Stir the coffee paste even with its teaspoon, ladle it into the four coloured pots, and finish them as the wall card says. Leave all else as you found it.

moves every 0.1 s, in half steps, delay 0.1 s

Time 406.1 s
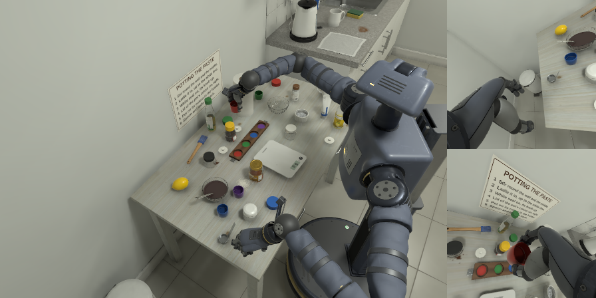C547 R500723526500600500454500589043t515518624i524577625m506576625r490543556l478542551e571690556 L508748368500600500599500483066t515494625i524412626m507413625r490460566l479460559e578699296

Rt502517497
Rt502518497
hold
Ri499490499
Rt501517497
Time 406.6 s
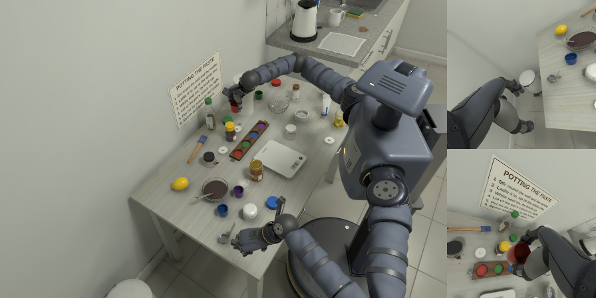C547 R500723526500600500454500589043t516519624i523577625m506576626r490543556l478542551e571690556 L508748368500600500599500483066t515494625i524412626m507413625r490460566l479460559e577699296

hold
R501500498
R497508493500496500500t500515497i499491498
R493520485500492500500
R488538469500484500500
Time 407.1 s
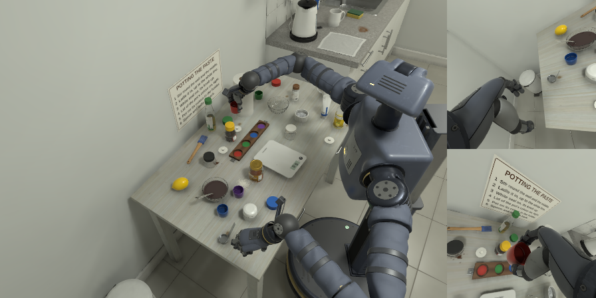C547 R500724525500600500453500588043t515518624i523577625m506576626r490543556l478542551e571690556 L508748368500600500599500483066t515494625i524412626m507413625r490460566l479460559e577699296

R483552456500476500500
R477568444500468500500t501516497i499491499
R474576437500466500500
R474580434500464500500
R475580435499464502500e478528479
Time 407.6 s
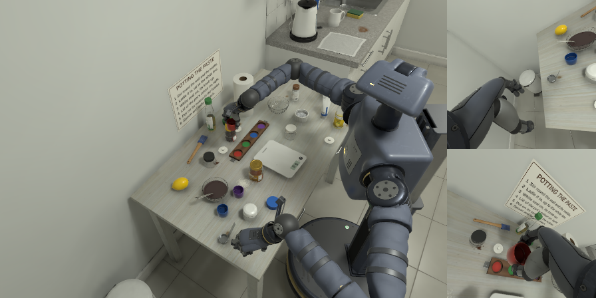C547 R494741512501600501432500574043t515518624i524577625m506576626r490543556l478542551e567697552 L508748368500600500599500483066t515494625i524412626m507413625r490460566l479460559e577699296

R475582435499464502500e480526480
R474580434499464502500
R474580434500464500500
R474580437500464500500
R474580440499466502500
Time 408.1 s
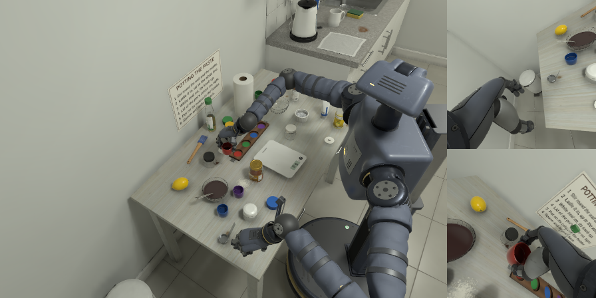C547 R487762494501600501412500547043t515518624i524577625m506576626r490543556l478542551e561705546 L508748368500600500599500483066t515494625i524412626m507413625r490460566l479460559e577700296

R477576444499470502500
R484568457499476502500e483524473
R488556472499484502500e490520480
R492536487499492502500
R498522496
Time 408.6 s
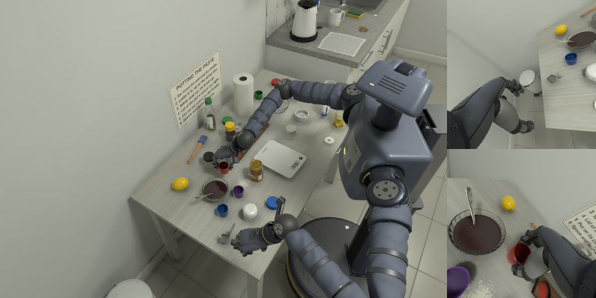C547 R482780482500600500404500526043t515518624i524577625m506576626r490543556l478542551e556713539 L508748368500600500599500483066t515494625i524412626m507413625r490460566l479460559e577699296

hold
R500502500
hold
hold
hold
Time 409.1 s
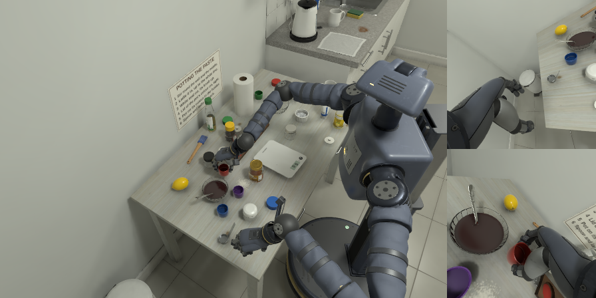C547 R482782482500600500403500526043t515518624i524577625m506576626r490543556l478542551e556715538 L508748368500600500599500483066t515494625i524412626m507413625r490460566l479460559e577699296

R502506501
R502514501
R500526500
R500534500
R500536500
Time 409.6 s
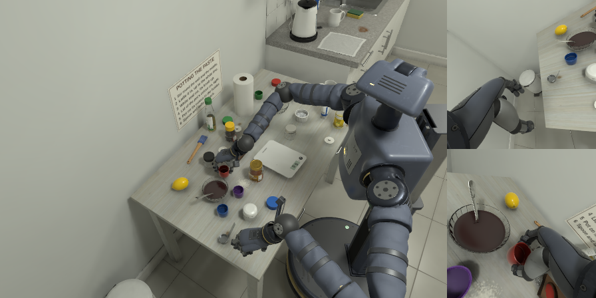C547 R482786482500600500403500526043t515518624i524577625m506576626r490543556l478542551e556717537 L508748368500600500599500483066t515494625i524412626m507413625r490460566l479460559e577699296

R500530503
R502522501
R500512500t501511498i499494499m500495498
Rt500504500i500498500m500498500
R500500500501500498500t500499500i500501500m500501500
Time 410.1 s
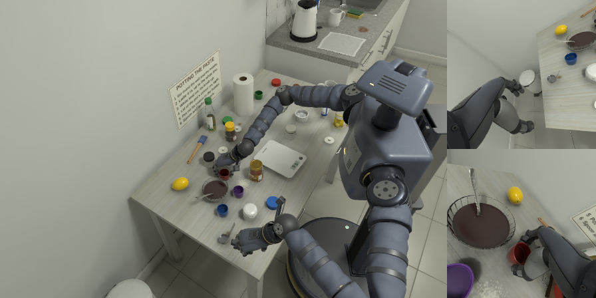C547 R482792482500600500403500526043t515518624i523577625m506576625r490543556l478542551e556720536 L508748368500600500599500483066t515494625i524412626m507413625r490460566l479460559e577699296

Rt500498500i500502500m500502500
Rt500497500i500503500m500503500
Rt500496500i500504500m500504500
Rt500490500i500509500m500509500r500498504l500499501
Ri500507500l501498505
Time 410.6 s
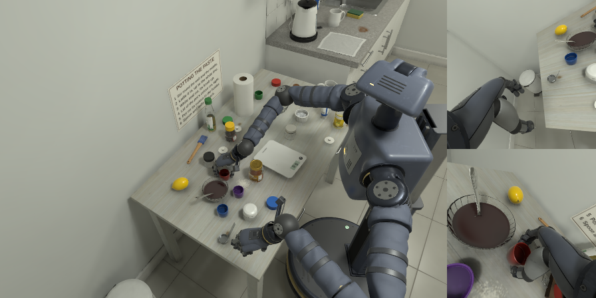C547 R482792482501600500403500526053t515513624i524582625m506581626r490543556l478542551e556720535 L508748368500600500599500483066t515494625i524412626m507413625r490460566l479460559e577699296

Rt500495500r500498507l500499504
Rr500500504l500499503
Rr500500503l500500502
R500494500r500500502
R500484500r500500502l501500502
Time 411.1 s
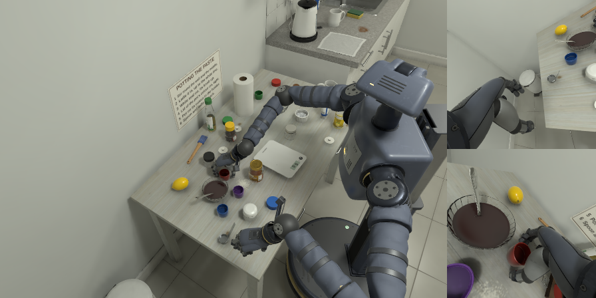C547 R482792482501600500403500526066t514506624i524587625m506587625r490541563l478540556e556720535 L508748368500600500599500483066t515494625i524412626m507413625r490460566l479460559e577699296

R502470501r500500502e499480509
R505456504l500500502
R514440508r500499501l500500502
R522428514500502500500r500499501
R536424521500504500500
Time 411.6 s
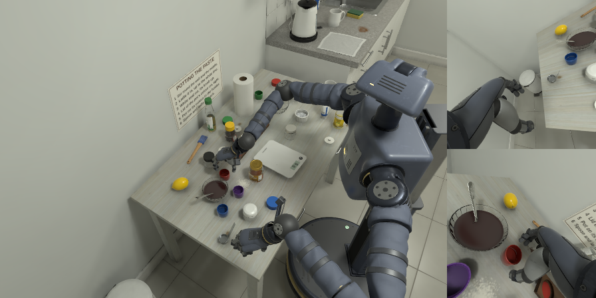C547 R484781483500600500404500526066t514506625i524587625m506587625r490541566l478539559e557715538 L508748368500600500599500483066t515494625i524412626m507413625r490460566l479460559e577699296

R549424528500504500500e532460545
R565440537500504500500e544464552
R573456543500506500500e553474550
R584478548500508497500e563482550
R589490552500508497500e573486550
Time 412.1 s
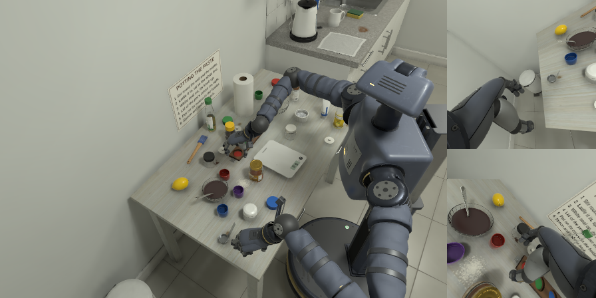C547 R499765492499600500405499531066t514506625i524587625m506587625r490540566l478539560e567707551 L508748368501600501599500483066t515494625i524412626m507413625r490460566l479460559e577700296

R595500553501506498500e583488550
R593500555500508500500e588482546
R587500560500508500500
R581500566498508499500
R571502576500508497500
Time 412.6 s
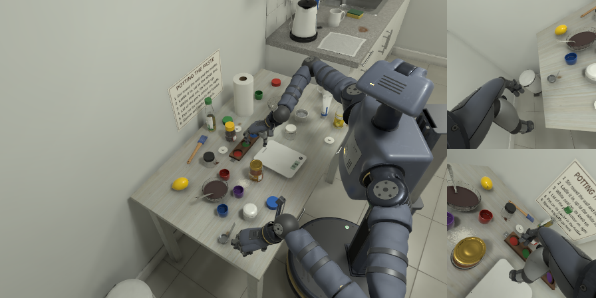C547 R523764507499600500407499538066t514506625i524587625m506587625r490540566l478539560e589702563 L508748368500600501599500483066t515494625i524412626m507413625r490460566l479460559e577699296

R562502584501510498500
R556500590500510500500
R555500591500510500500
R554500593500510500500
R553500595500510500500
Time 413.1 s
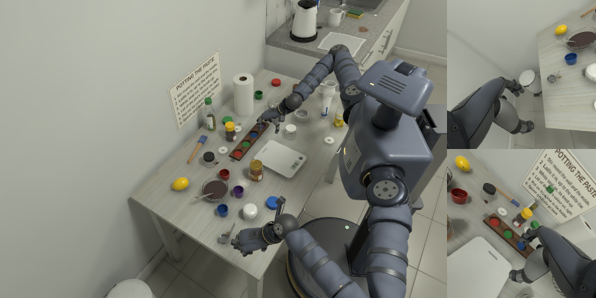C547 R540764530500600500411500546066t514506625i524587625m506587625r490540566l478539560e619693568 L508748368500600501599500483066t515494625i524412626m507413625r490460566l479460559e577699296

R550500595500510500500e593466481
R547500596501510498500
R540500598500510500500
R538500601500510500500
R532498602500510500500
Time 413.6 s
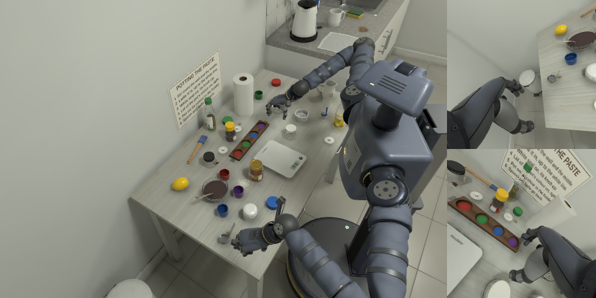C547 R552765556500600500416500553066t514506625i524587625m506587625r490540566l478539560e642683563 L508748368500600500599500483066t515494625i524412626m507413625r490460566l479460559e577699296

R525498602500510500500
R511500601500510500500
R495500600500508500500
R477500600501508498500e471512513
R463500599503508500500
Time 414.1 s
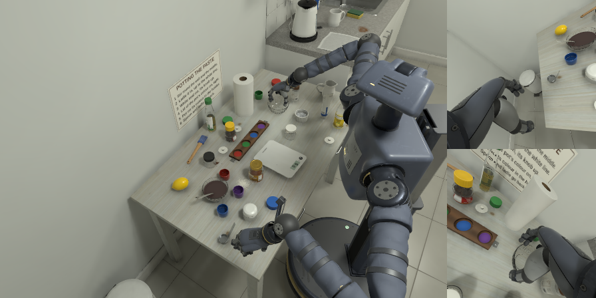C547 R556764583500600499420501560066t514506625i524587625m506587625r490540566l478539560e647678561 L508748368500600500599500483066t515494625i524412626m507413625r490460566l479460559e577699296

R459500598502508501500
R459500598500508500500
R459500598500508500500
R459500598502508501500
R460502600503508500500
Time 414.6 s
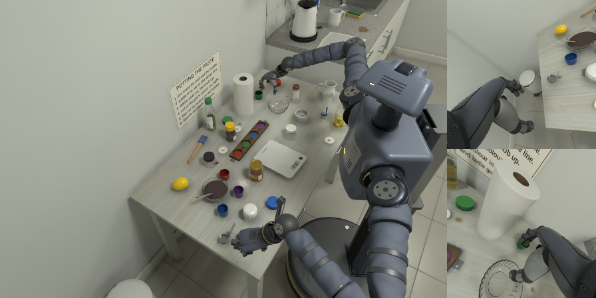C547 R545764609500600499425501566066t514506625i524587625m506587625r490540566l478539560e634684566 L508748368500600500599500483066t515494625i524412626m507413625r490460566l479460559e577699296

R461506595503508500500
R465522586502506501500
R470536572502506501500
R480546552
R488548531
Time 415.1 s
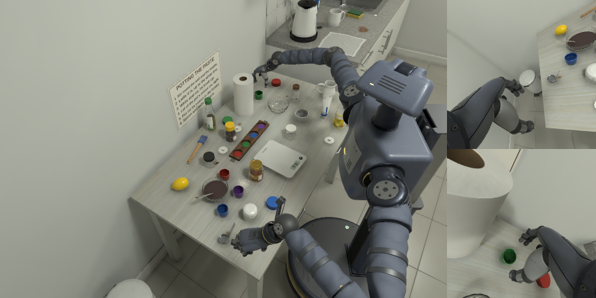C547 R536770631500600499429500570066t514506625i524587625m506587625r490540566l478539560e615695568 L508748368500600500599500483066t515494625i524412626m507413625r490460566l479460559e577699296

R495538514501502498500
R498522506
hold
R500502500
hold
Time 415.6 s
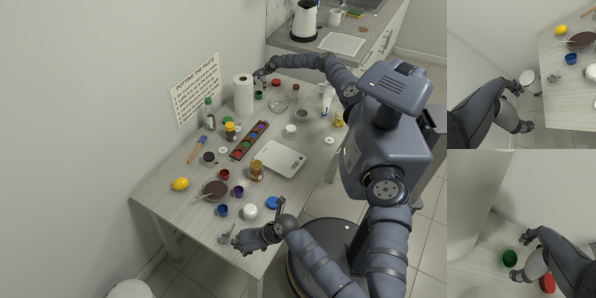C547 R535777635500600500430500571066t514506625i524587625m506587625r490540566l478539560e607700567 L508748368500600500599500483066t515494625i524412626m507413625r490460566l479460559e577699296

hold
R500506497
R500514497
R498524499
R500534500
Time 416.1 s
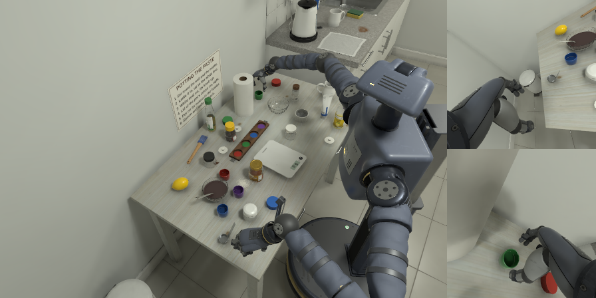C547 R534779634500600500430500571066t514506625i524587625m506587625r490540566l478539560e606701567 L508748368500600500599500483066t515494625i524412626m507413625r490460566l479460559e577699296

R500542500502500501500
R500546500
R500540500
R498534499
R500522500
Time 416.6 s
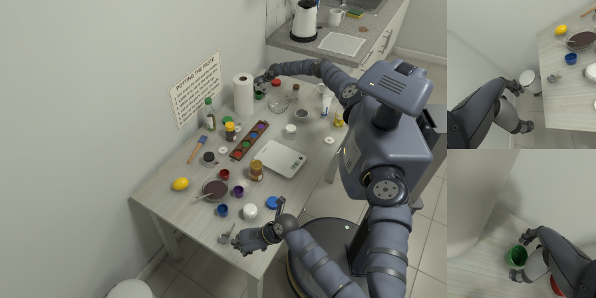C547 R534790634500600500429500571066t514506625i524587625m506587625r490540566l478539560e602707566 L508748368500600500599500483066t515494625i524412626m507413625r490460566l479460559e577699296

R500512500
hold
R500502500
Rt501504500i500496500m500496500
Rt501511500i500488500m500488500
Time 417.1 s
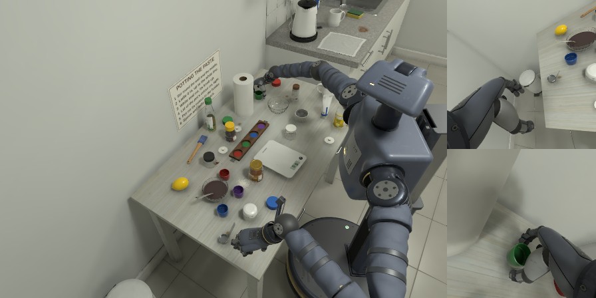C547 R534792634500600500430500571066t514506625i524587625m506587626r490540566l478539560e600709565 L508748368500600500599500483066t515494625i524412626m507413625r490460566l479460559e577699296

Rt500511500i500488500m500488500
Rt500501500i500498500m500499500
Rt500508499i500497500m500497499r500500499l501500499
Rt501522496i499490498m500490497r500500497l501500497
Rt503533491i498483497m500483495
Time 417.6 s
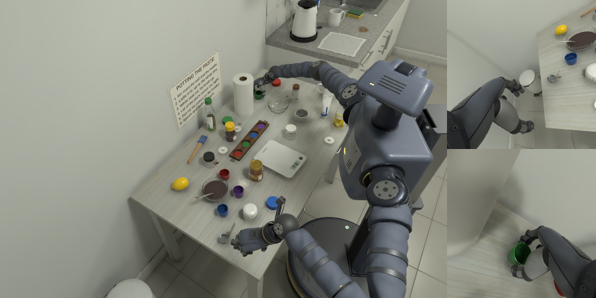C547 R534792634500600500429500571045t515517624i524577626m506577625r490540566l479539559e600709565 L508748368500600500599500483066t515494625i524412626m507413625r490460566l479460559e577699296

Rr500500497l501500497
R501498498t503528493i498484497m500484496r500500497
R501494498t502525494i499485497m500486496r500500497l500500498
R500486500t501522495i499488498m500488497r500500497l500500498
R500472500t501518496i499490498m500490497r500500497l500500498
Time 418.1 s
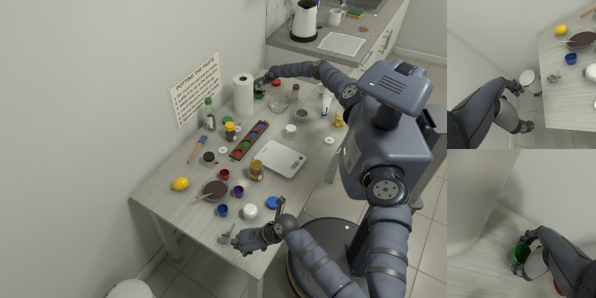C547 R534791634500600501429500571042t515518624i524575625m506575625r490540561l479540555e601709565 L508748368500600500599500483066t515494625i524412626m507413625r490460566l479460559e577699296

R500460500t501514497i498492498m500492498r500501497l500501498
R500456500t501512498i499493499m500493499l500501498
R501458498t501512498i499494499m500494499
R500468500t501514498i499493499m500493498r500501499l500501499
R500480500t501515498l500501499
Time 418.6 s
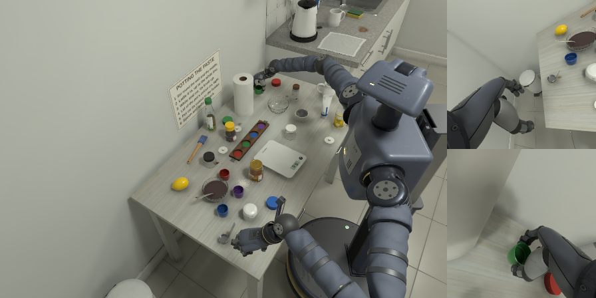C547 R534781634500600501430499571043t515517624i524575625m506575625r490541557l478541552e605703567 L508748368500600500599500483066t515494625i524412626m507413625r490460566l479460559e577699296

R498490499t501516497i499492499m500492498r499501499
Rr499501499
Rr500501499
Rr500502499
hold
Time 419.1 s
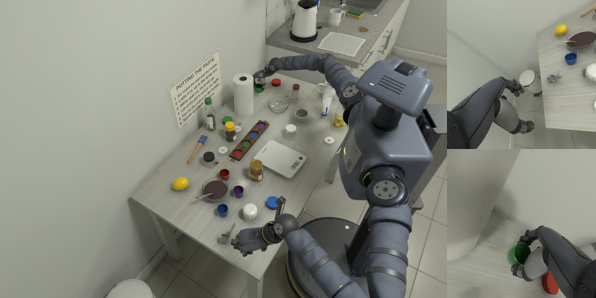C547 R534780634500600500430500571043t515518624i524575625m506575625r490542556l478542551e606702567 L508748368500600500599500483066t515494625i524412626m507413625r490460566l479460559e577699296

R500494500
R501484498
R503470492500498500500
R507458483500496500500
R513446465500494500500
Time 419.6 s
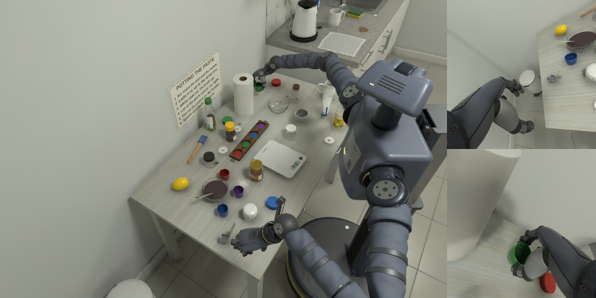C547 R535775633500600500429500570043t515518624i524575625m506575625r490543556l478542551e608700567 L508748368500600500599500483066t515494625i524412626m507413625r490460566l479460559e577699296

R519438447500492500500
R525434432500488500500
R528434424498486499500e581458494
R529434422497486500500e577464489
R530436421497488500500e572470485
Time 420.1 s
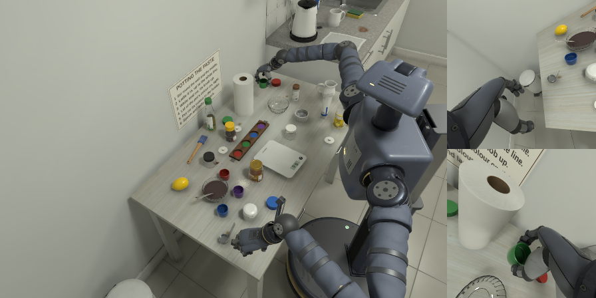C547 R540759617500600501423499563043t515518624i524575625m506575625r490543556l478542551e626688568 L508748368500600500599500483066t515494625i524412626m507413625r490460566l479460559e577700296

R530436421498488499500
R529436419498486499500
R524440419498484499500
R519448415498484499500
R511462409498484499500
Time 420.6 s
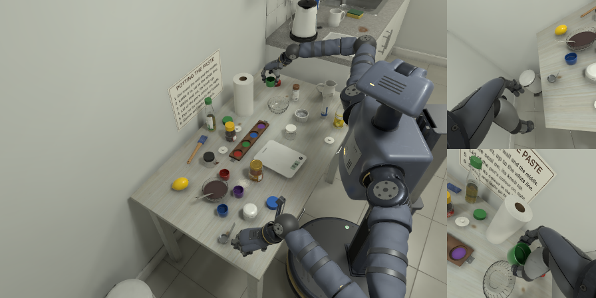C547 R548742596500600501415499553043t515518624i524575625m506575625r490543556l478542551e643680563 L508748368500600500599500483066t515494625i524412626m507413625r490460566l479460559e577700296

R500476404497482500500e525494489
R487488402497482500500e510502497
R477496402500482500500e492506504
R461500408500482500500
R449502414498484499500
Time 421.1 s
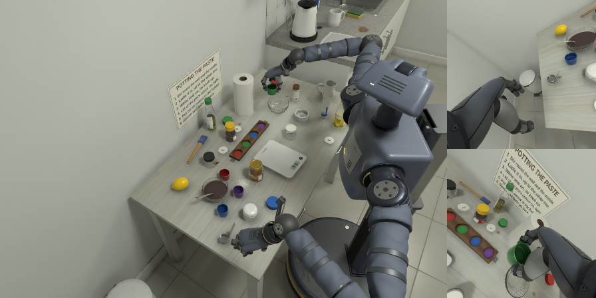C547 R545738571500600501408499539043t515518624i524575625m506575625r490543556l478542551e648679561 L508748368500600500599500483066t515494625i524412626m507413625r490460566l479460559e577699296

R438502418498484499500
R431502421498484499500
R434500430499486502500
R443498442499488502500
R462498458500492500500
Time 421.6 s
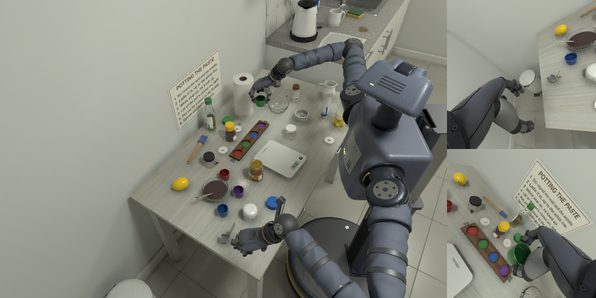C547 R528738550500600500403500526043t515518624i524575625m506575625r490543556l478542551e632685566 L507748368500600500599500483066t515494625i524412626m507413625r490460566l479460559e577699296

R477500474500496500500
R491500489
R497500498
hold
hold
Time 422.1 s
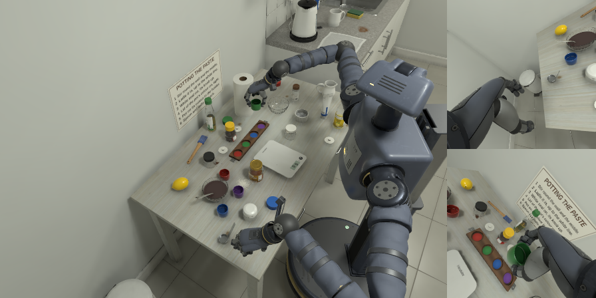C547 R524738546500600500403500524043t515518624i524575625m506575625r490543556l478542551e624688568 L508748368500600500599500483066t515494625i524412626m507413625r490460566l479460559e577699296

B499500500
B491500500
B476500500
B460500500
B450500500
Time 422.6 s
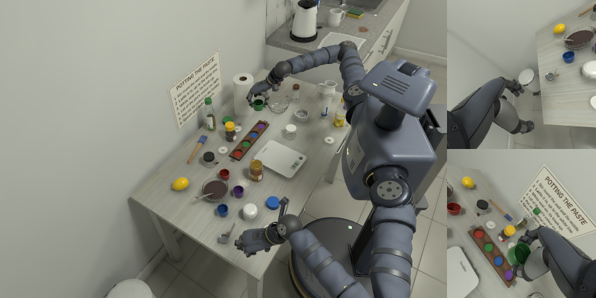C547 R529739545501600500403501523043t515518624i524575625m506575625r490543556l478542551e628688567 L513749368501600500599499483066t515494625i524412626m507413625r490460566l479460559e582700296

B448500500
B453500500
B464500500
B480500500
B496500506
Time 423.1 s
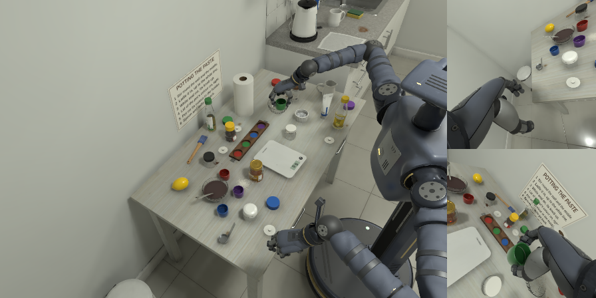C547 R555738543499600500403499524043t515518624i524575625m506575625r490543556l478542551e653688565 L538748366500600500599500483066t515494625i524412626m507413625r490460566l479460559e606699294

B505500520
R491502499501498498500 B509500538
R495500496 L498502496 B511500553
R499496494 B512501561
B512501561
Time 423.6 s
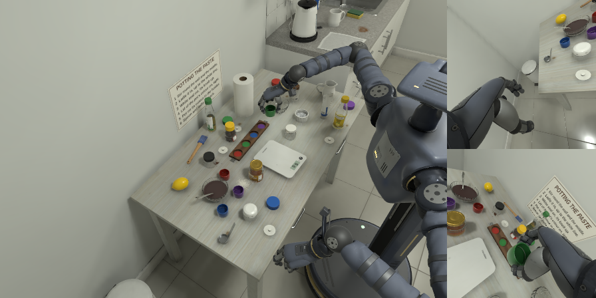C547 R537738530500600500401500511043t515518624i524575625m506575625r490543556l478542551e638688564 L542748352500600500600500495066t515494625i524412626m507413625r490460566l479460559e617699290

L501500498 B511501553
B508500538
R502500504 L500498503 B504500519
L501498506 B506500498
R506498505 B518500477
